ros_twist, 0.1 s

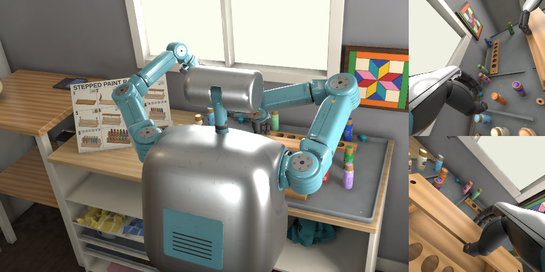R 459 0 170, 0 0 -100, 100 0 0, 51, tips 15 13 125, 24 79 126, 7 79 126. L 624 279 240, 0 0 -100, -64 77 0, 29, tips 14 -25 125, 24 -69 126, 7 -69 126. Base. Camera -887 -479 1082, 75 40 -53, 41 -91 -10

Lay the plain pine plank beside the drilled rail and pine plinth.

right_twist: {linear: {x: 0.004, y: 0.003, z: -0.002}, angular: {x: 0.08, y: 0.01, z: -0.05}}
right_gripper: {position: 0.037}
right_thumb: {thumb_x: 0.000, thumb_y: 0.000, thumb_z: 0.000}
right_index: {index_x: 0.000, index_y: 0.000, index_z: 0.000}
right_middle: {middle_x: 0.000, middle_y: 0.000, middle_z: 0.000}
left_twist: {linear: {x: 0.000, y: 0.000, z: 0.000}, angular: {x: 0.00, y: 0.00, z: 0.00}}
left_gripper: {position: 0.028}
left_thumb: {thumb_x: 0.000, thumb_y: 0.000, thumb_z: 0.000}
left_index: {index_x: 0.000, index_y: 0.000, index_z: 0.000}
left_middle: {middle_x: 0.000, middle_y: 0.000, middle_z: 0.000}
cmd_vel: {linear: {x: 0.000, y: 0.000}, angular: {z: 0.00}}
